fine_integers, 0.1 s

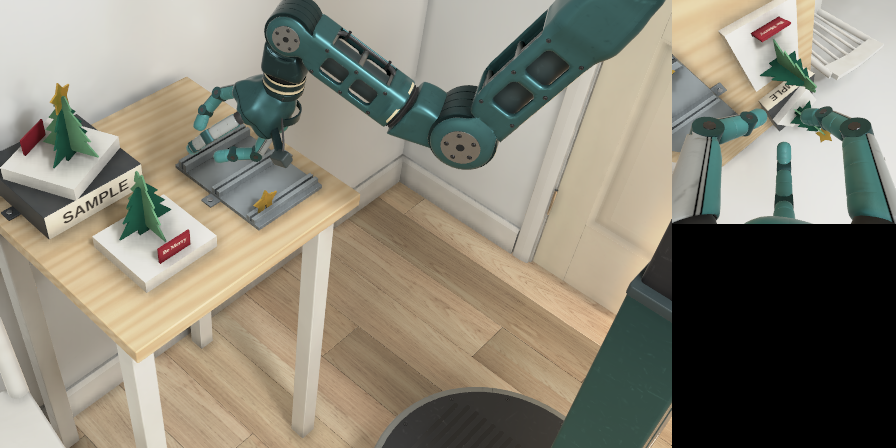R 538 250 177, 57 47 -68, 53 42 74, 45, tips 0 -31 152, 27 15 152, -26 15 152. Base. Camera -209 861 983, 44 -55 -71, -73 -68 7
53849,25022,17669,11254,23444,10343,4469,0,-3088,15197,2664,1538,15234,-2623,1515,15246,0,0,0

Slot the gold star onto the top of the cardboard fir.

53359,24071,17303,7118,24796,7837,4505,0,-3096,15196,2657,1568,15229,-2616,1545,15241,-5,0,1
